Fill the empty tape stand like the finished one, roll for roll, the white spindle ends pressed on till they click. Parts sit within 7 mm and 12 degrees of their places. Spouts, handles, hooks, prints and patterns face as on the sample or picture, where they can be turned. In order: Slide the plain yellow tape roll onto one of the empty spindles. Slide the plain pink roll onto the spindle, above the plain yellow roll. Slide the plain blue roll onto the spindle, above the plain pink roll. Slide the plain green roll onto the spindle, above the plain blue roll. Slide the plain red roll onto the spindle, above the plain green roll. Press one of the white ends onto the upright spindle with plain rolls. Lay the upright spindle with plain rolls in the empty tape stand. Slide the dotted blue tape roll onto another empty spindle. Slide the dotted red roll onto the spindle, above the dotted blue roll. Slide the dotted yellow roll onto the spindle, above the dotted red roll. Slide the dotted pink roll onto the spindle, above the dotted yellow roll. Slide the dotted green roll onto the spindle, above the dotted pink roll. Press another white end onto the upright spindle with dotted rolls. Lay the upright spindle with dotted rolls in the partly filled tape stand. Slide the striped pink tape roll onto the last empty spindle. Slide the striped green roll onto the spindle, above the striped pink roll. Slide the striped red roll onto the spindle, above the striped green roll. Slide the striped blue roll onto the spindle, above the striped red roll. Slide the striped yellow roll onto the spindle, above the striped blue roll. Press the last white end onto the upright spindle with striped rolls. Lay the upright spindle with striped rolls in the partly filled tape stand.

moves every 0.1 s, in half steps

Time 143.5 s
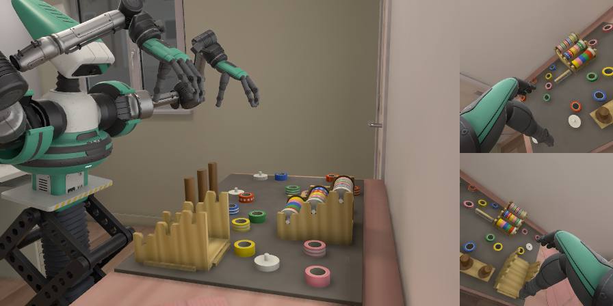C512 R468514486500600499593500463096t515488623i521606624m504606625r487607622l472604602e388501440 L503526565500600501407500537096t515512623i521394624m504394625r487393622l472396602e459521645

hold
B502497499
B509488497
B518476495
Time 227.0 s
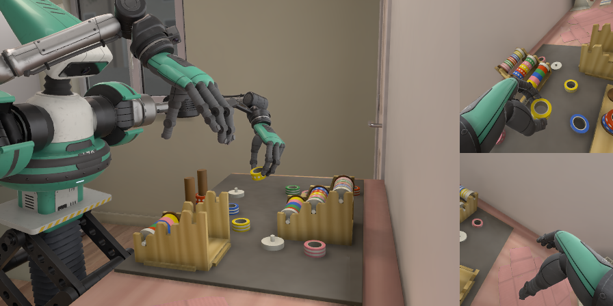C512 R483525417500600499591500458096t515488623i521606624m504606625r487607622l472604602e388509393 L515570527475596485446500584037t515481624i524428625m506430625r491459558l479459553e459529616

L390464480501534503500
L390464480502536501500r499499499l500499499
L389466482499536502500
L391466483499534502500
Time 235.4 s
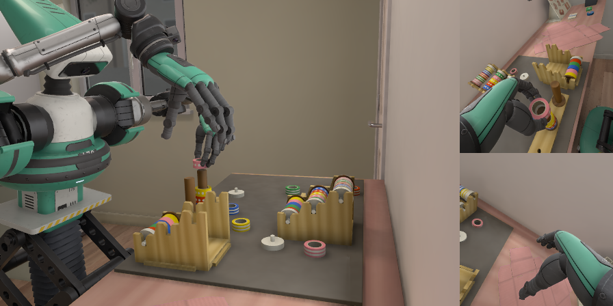C512 R483525417500600499591500458096t515488623i521606624m504606625r487607622l472604602e388509393 L477561521474595486453500588037t515481624i524428625m507428625r490457556l478458551e444528626

hold
hold
L500512500t502485497i499508499m499507498
L501528498t501495499i500503499m500502499
L501548498t500501500i500499500m500499500
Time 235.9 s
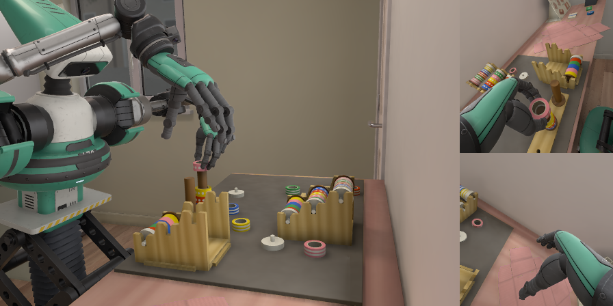C512 R483525417500600499591500458096t515488623i521606624m504606625r487607622l472604602e388509393 L477564521473595486453499588038t515481624i524428625m506428625r490457556l478458551e444528626

L500560500
L499556502
L499544502
L500524500
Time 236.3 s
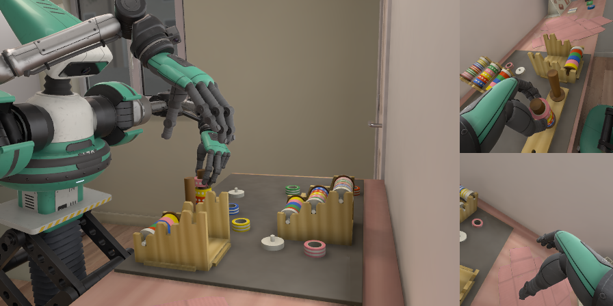C512 R484525417500600499591500458096t515488623i521606624m504606625r487607622l472604602e388509393 L477574521473595486453499588041t515483625i524426625m506427625r490457556l478458551e443529626

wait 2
Lt500498500
Lt500501500i500498500m500497500
L500498500t500507500i500491500m500489500r500502504l500501503
L500496500t500512499i499485499m500485499r500501503
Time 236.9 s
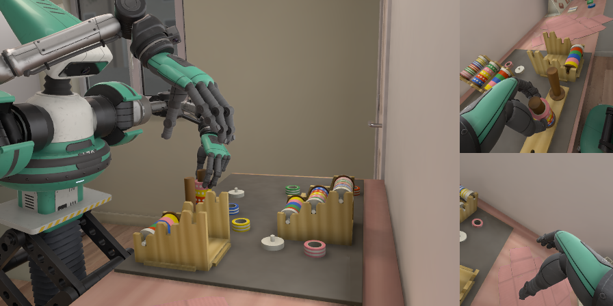C512 R483525417500600499591500458096t515488623i521606624m504606625r487607622l472604602e388509393 L477576521473595486453500588047t515485625i524423626m506423625r490457557l478458551e443529626

L500492500t500509500i500490500m500490500r500502507l501502506
L504488502500498500500t500504500i500496500r500500504l500501503
L519484511500492500500r500500504l500500503
L542482523500482500500t500499500m500501500r500500502l500500502
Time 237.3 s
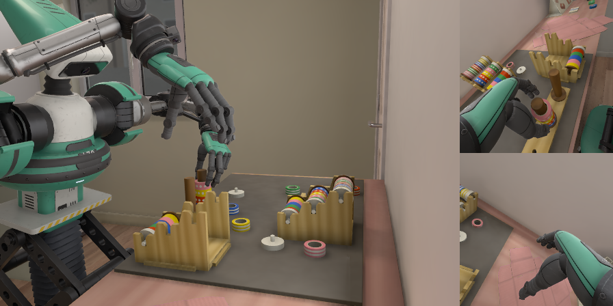C512 R483525417500600499591500458096t515488623i521606624m504606625r487607622l472604602e388509393 L479574522474595486451500587065t515493624i524413625m506413625r490459563l478460557e443529626

L569492537500472500500r500500502
L590502548500464500500
L599510552500462500500r500501501l501500501
L601512553501460498500r500501501
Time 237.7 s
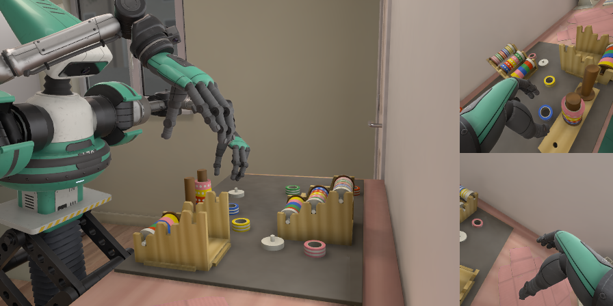C512 R483525417500600499591500458096t515488623i521606624m504606625r487607622l472604602e388509393 L496574530477595480432499573064t515493624i524414625m506414625r490459565l478460558e441529627

L601514553501460498500
L601512553501460498500r500500501l500501501
L601514553500460500500r500500501
L599514552500460500500
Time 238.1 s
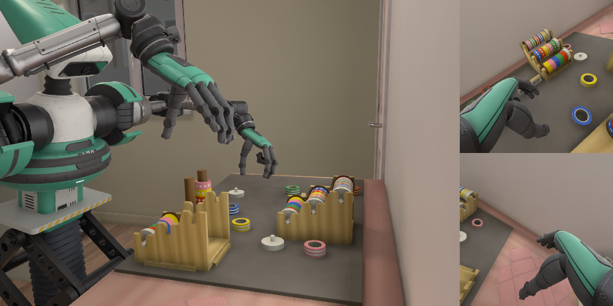C512 R483525417500600499591500458096t515488623i521606624m504606625r487607622l472604602e388509393 L517577541484595474414499551064t515493624i524414625m506414625r490460566l479461560e444529626

L601512553501460498500
L600512550501460498500
L600512550501460498500
L600514550501460498500
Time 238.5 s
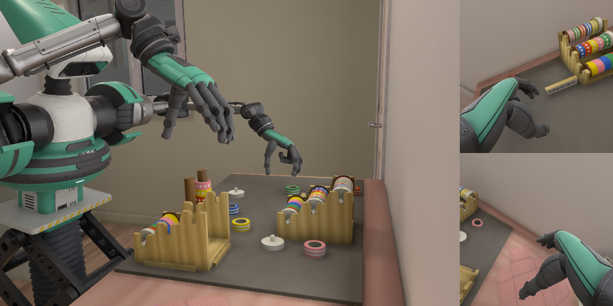C512 R483525417500600499591500458096t515488623i521606624m504606625r487607622l472604602e388509393 L538579552492595471403499525064t515493624i524414625m506414625r490460566l478461560e450530623

L602514551501458498500
L600514550501458498500
L600512550501460498500e547502463
L600512550501460498500
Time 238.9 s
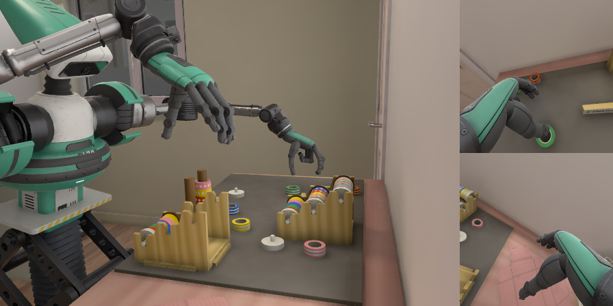C512 R483525417500600499591500458096t515488623i521606624m504606625r487607622l472604602e388509393 L559583562500595470400499497064t515493624i524414625m506414625r490460566l478461560e459532616

L600510550501460498500
L600514550501458498500
L601512549501460498500
L596514546503462499500
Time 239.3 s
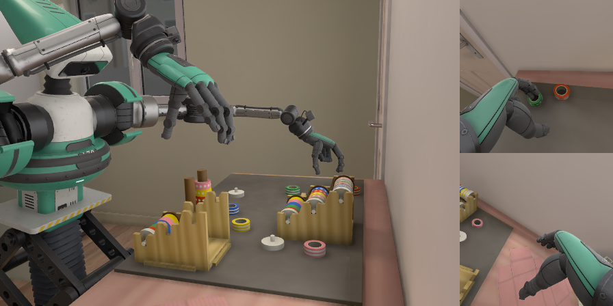C512 R483525417500600499591500458096t515488623i521606624m504606625r487607622l472604602e388509393 L580585573509595471405499469064t515493624i524414625m506414625r490460566l478461560e470533603

L570522534503468499500
L544526519501476498500
L521518508
L506506501501496498500
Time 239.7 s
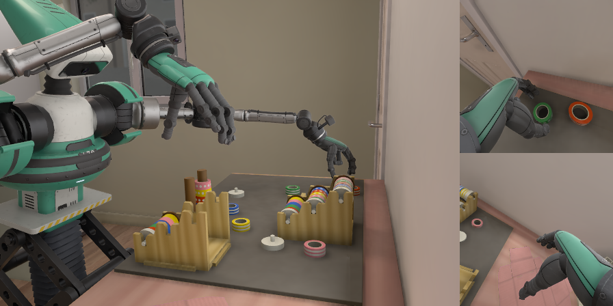C512 R484525417500600499591500458096t515488623i521606624m504606625r487607622l472604602e388509393 L591589578513595473412499453064t515493624i524414625m506414625r490460566l478461560e478536590

hold
hold
hold
hold
L502498501
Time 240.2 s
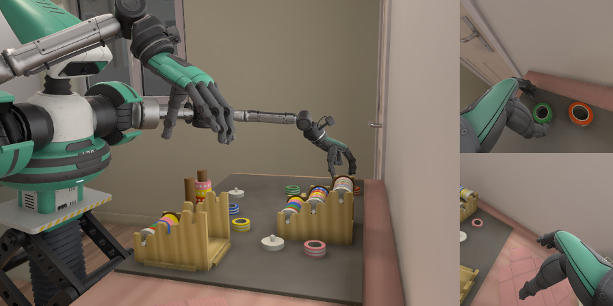C512 R483525417500600499591500458096t515488623i521606624m504606625r487607622l472604602e388509393 L591589578514595474412500453064t515493624i524414625m506414625r490460566l478461560e478536590

hold
L501498498
hold
hold
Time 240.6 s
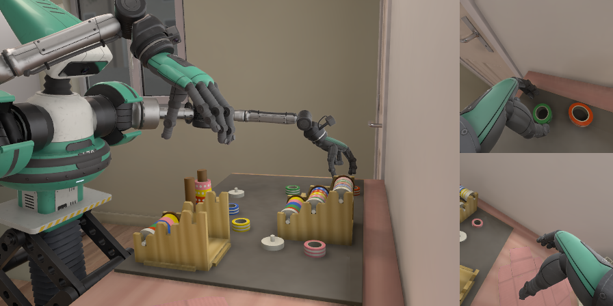C512 R483525417500600499591500458096t515488623i521606624m504606625r487607622l472604602e388509393 L591589578514595474412500453064t515493624i524414625m506414625r490460566l478461560e478536590

hold
L500520500t500495500i500505500m500505500
L500540500500498500500
L498542499t500495500i500505500m500505500
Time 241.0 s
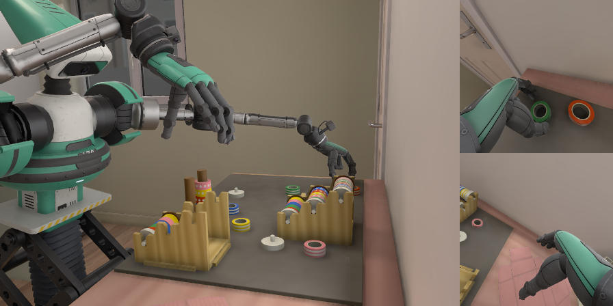C512 R483525417500600499591500458096t515488623i521606624m504606625r487607622l472604602e388509393 L591593578514595474412500453057t515489624i524417625m506417625r490460566l478461560e478537589

L499528502t500496500i500505500m500505500
L500512500t500496500i500505500m500505500
Lt500496500i500505500m500505500
L498500499t500496500i500505500m500505500
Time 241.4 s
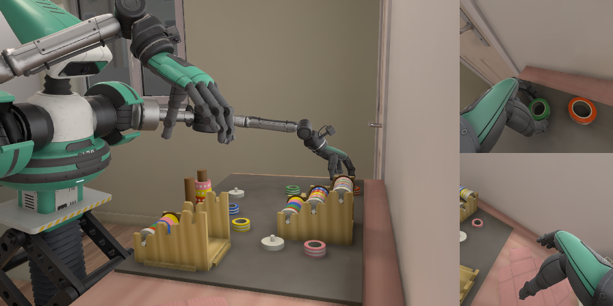C512 R483525417500600499591500458096t515488623i521606624m504606625r487607622l472604602e388509393 L591597578514595474412500452046t515484624i524424625m506424625r490460566l478461560e478539588

L497498501t500496500i500505500m500505500
L491480496502506501500t500496500i500505500m500505500
L478462490500512500500t500501500i500501500m500505500e486474542
L451454477500522500500t500495499i499502499m500502499
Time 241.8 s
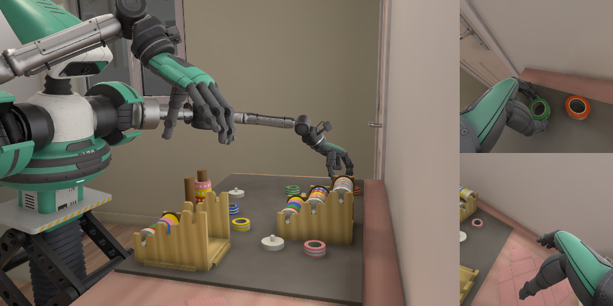C512 R484525417500600499591500458096t515488623i521606624m504606625r487607622l472604602e388509393 L589593577513596474410500456042t515484625i524427626m506427626r490460566l478461560e477537592

L422462465500532500500t501487498i499505499m500504498r500500497l501499498
L406466455500538500500t501480496i499508498m500506497
L405468452499538502500t501481496i499509498m500508497r500500497l501500497
L406468450499538502500t501481496i499510498m499509497r500500497l500500497
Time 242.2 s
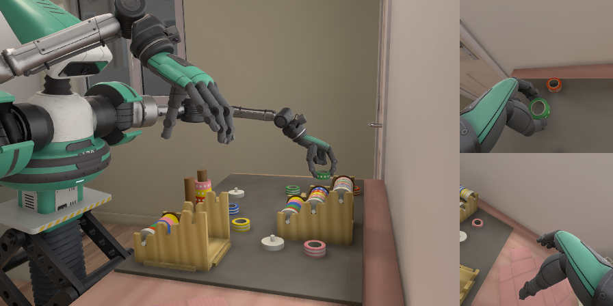C512 R483525417500600499591500458096t515488623i521606624m504606625r487607622l472604602e388509393 L569586567506596472402500481038t515481624i524428625m507428625r490460563l479461557e466533609

L404470450499538502500m499509498r500500497
L404470451497538501500i499510498r500500497l500500498
L404468451499540502500r500500497l501499498
L405470452499540502500
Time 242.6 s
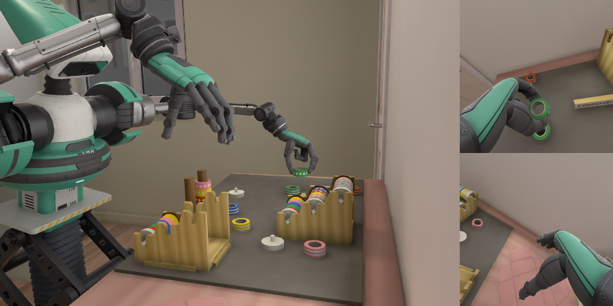C512 R483525417500600499591500458096t515488623i521606624m504606625r487607622l472604602e388509393 L552580558499596471400500505038t515481624i524428625m506428625r490460560l479460554e455531619

L406468450499538502500r500499497l500499498
L406470450499538502500
L404468450499540502500
L404470450499540502500r499499499l500499498
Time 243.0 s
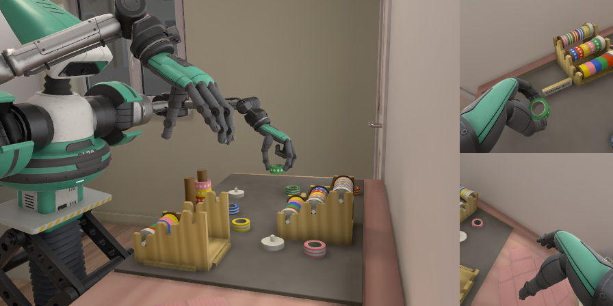C512 R483525417500600499591500458096t515488623i521606624m504606625r487607622l472604602e388509393 L529574547490596473406500534038t515481624i524428625m506428625r490459557l479459552e447529624

L404470450499538502500
L406470450499538502500
L406470450499538502500r500498499
L404468450499538502500
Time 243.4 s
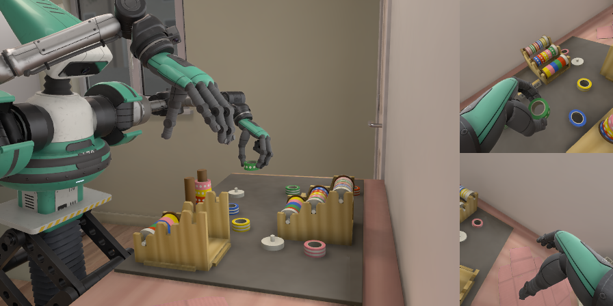C512 R483525417500600499591500458096t515488623i521606624m504606625r487607622l472604602e388509393 L510568537482596476418499558038t515481624i524428625m506428625r490457556l478458551e443528627

L404468450499538502500
L404468450500540500500
L404470450500540500500
L406470450499538502500
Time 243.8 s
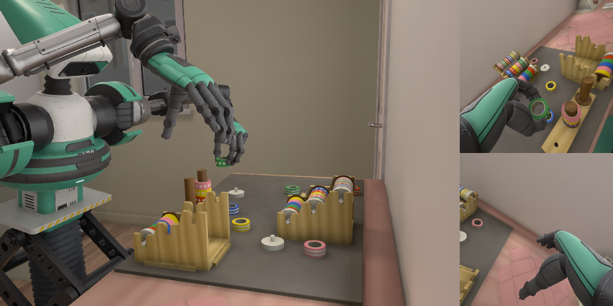C512 R483525417500600499591500458096t515488623i521606624m504606625r487607622l472604602e388509393 L492563529478596482434499575038t515481624i524428625m506428625r490457556l478458551e442527627

L412474453499536502500
L433490463499530502500
L458506477499520502500
L481510489499510502500
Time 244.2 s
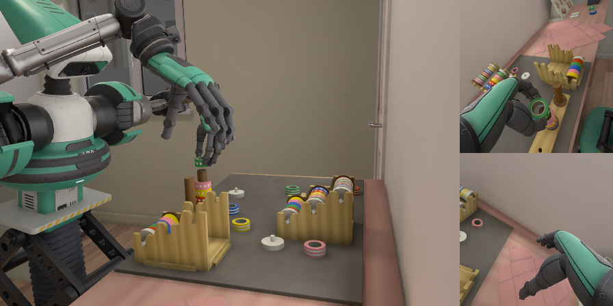C512 R483525417500600499591500458096t515488623i521606624m504606625r487607622l472604602e388509393 L478560522474596487451499587038t515481624i524428625m506428625r490457556l478458551e444527626

hold
hold
hold
L500508500t500486498i499507499m500506498
L498520499t500495500i500503500m500502500
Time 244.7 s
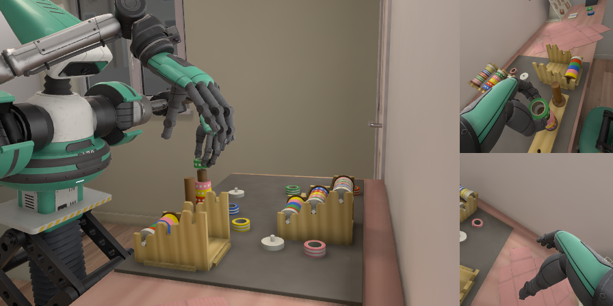C512 R483525417500600499591500458096t515488623i521606624m504606625r487607622l472604602e388509393 L477562521473595486452499588038t515481624i523428625m506428625r490457556l478458551e445527626

L498532499t500501500i500499500m500499500
L500538500t500499500i500500499m500500499
L500536500m500501500
L500530500i500501500m500501500
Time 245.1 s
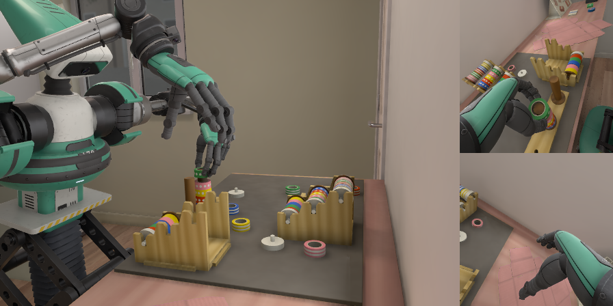C512 R483525417500600499591500458096t515488623i521606624m504606625r487607622l472604602e388509393 L477569521473595486452499588041t515483624i524427625m506427625r490457556l478458551e444528626

L498518499i500499501m501500500r500503510l501503508
Lt501493499i500501500m500502499r500503509
Lt501490499i500503500m500504499r500501504l500501504
Lt501492499r500500497l500499498
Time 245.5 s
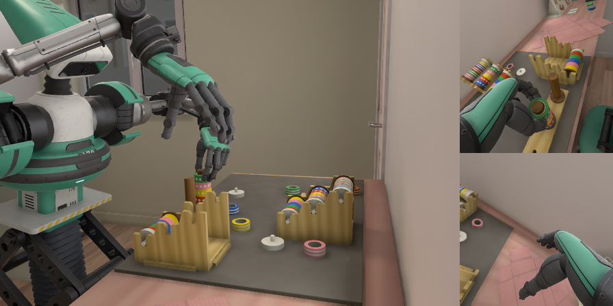C512 R483525417500600499591500458096t515488623i521606624m504606625r487607622l472604602e388509393 L477571521473595486452499588041t515482624i524426625m506426625r490460564l479461558e444528626

Lt500494499m500503499r500500498l501500498
L500498500t500499500i500501500m500501500r500500501l501501501
L500496500t500501500i500499500m500499500r500500502l500500502
Lt500502500i500498500m500498500r500500502l500500502
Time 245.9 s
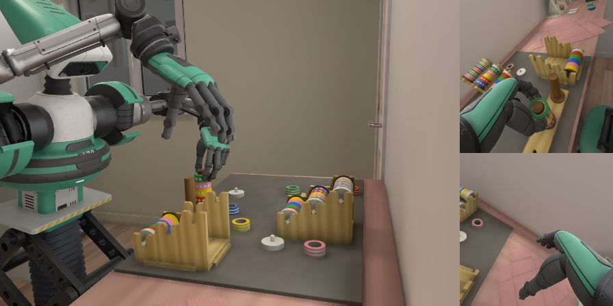C512 R483525417500600499591500458096t515488623i521606624m504606625r487607622l472604602e388509393 L477571521473595486452499588042t515483624i524426626m506426625r490459563l479461557e444528626

L500496500t500502500i500497500m500498500
L500492500t500503500i500497500m500497500
L501486503t500505500i500494500m500494500
L513472511502506496500t500510500i500490500m500489500r500500501l500500501
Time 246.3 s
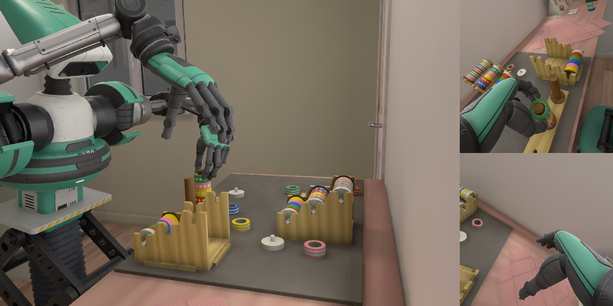C512 R483525417500600499591500458096t515488623i521606624m504606625r487607622l472604602e388509393 L477570521473595486452499588047t515485624i524423626m506423625r490459564l479461558e444528626

L527464526502512492500t500509500i500490500m500489500r500500502
L544474552503522488500m500493500l500500501
L553496579503528484500l500500501
L551524591504532482500
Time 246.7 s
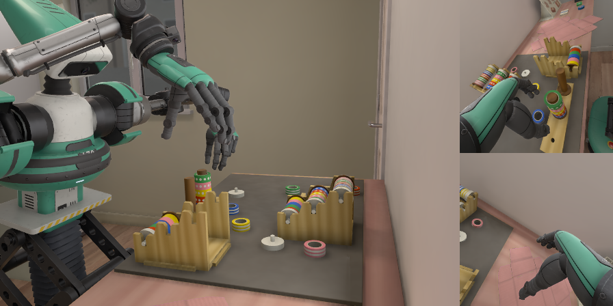C512 R483525417500600499591500458096t515488623i521606624m504606625r487607622l472604602e388509393 L485565531479597492465501594068t515495624i524412626m506412625r490459566l478461559e441527627

L544546592504532482500
L540558588506530483500
L538564587506530483500
L536566586504530482500
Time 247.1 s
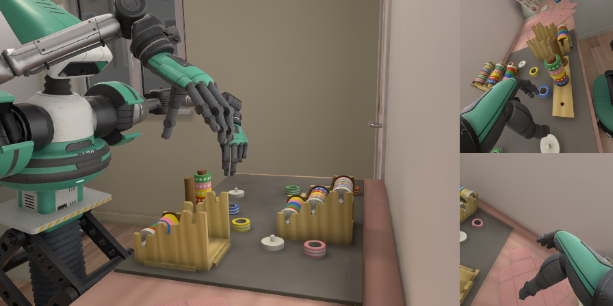C512 R483525417500600499591500458096t515488623i521606624m504606625r487607622l472604602e388509393 L494576550490599498486501599068t515495624i524412626m506412625r490459566l478461559e436526629

L532564582504528482500e489506504
L524556560504522487500
L516546536503514490500
L506528516503508495500
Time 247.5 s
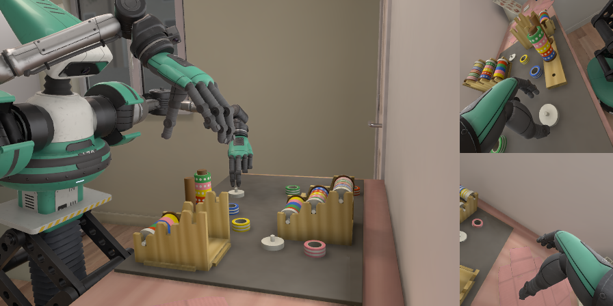C512 R483525417500600499591500458096t515488623i521606624m504606625r487607622l472604602e388509393 L500588563499600500502500600068t515495624i524412626m506412625r490459566l478461559e434527630

L502510505
hold
hold
L498512499t500497500i500502500m500503500
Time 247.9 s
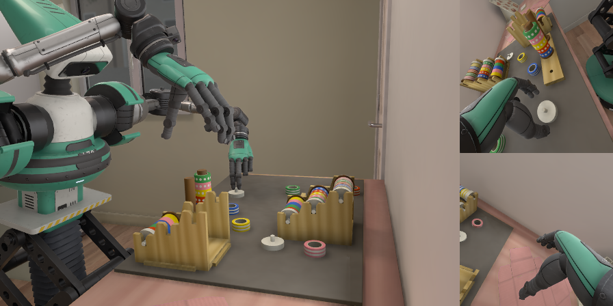C512 R483525417500600499591500458096t515488623i521606624m504606625r487607622l472604602e388509393 L500589563500600501504499600068t515495624i524412626m506412625r490459566l478461559e434527630

L498524499t500498500i499500500m500501500
L500530500t501492500i499503500m500504500r500500499l501500499
L500530500t500497500i500503500r500501500l501500500
L500528500t500494500m500504500
